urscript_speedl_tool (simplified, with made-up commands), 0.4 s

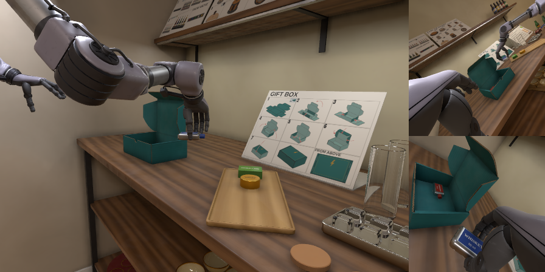R -41 149 867, 2 100 7, 10 -7 99, 41, tips 15 18 124, 23 74 126, 5 74 125, -13 74 121, -33 69 109. L -616 58 1019, 43 90 7, -89 44 -16, 96, tips 15 12 123, 26 -106 124, 5 -107 126, -16 -106 122, -40 -103 103. Base. Camera 266, 0 18 98, 100 -1 0

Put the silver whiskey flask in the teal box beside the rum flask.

right: speedl(in_tool([0.252, 0.015, 0.004, -0.06, -0.07, 0.79]), a=5)
right: rq_move(186)
right: set_thumb([-0.003, 0.000, 0.000])
right: set_index([0.000, 0.000, 0.000])
right: set_middle([0.000, 0.000, 0.000])
right: set_ring([0.000, 0.000, 0.000])
right: set_little([0.000, 0.000, 0.000])
left: speedl(in_tool([0.000, 0.000, 0.000, 0.00, 0.00, 0.00]), a=5)
left: rq_move(0)
left: set_thumb([0.000, 0.000, 0.000])
left: set_index([0.000, 0.000, 0.000])
left: set_middle([0.000, 0.000, 0.000])
left: set_ring([0.000, 0.000, 0.000])
left: set_little([0.000, 0.000, 0.000])
set_base([0.000, 0.000, 0.000])
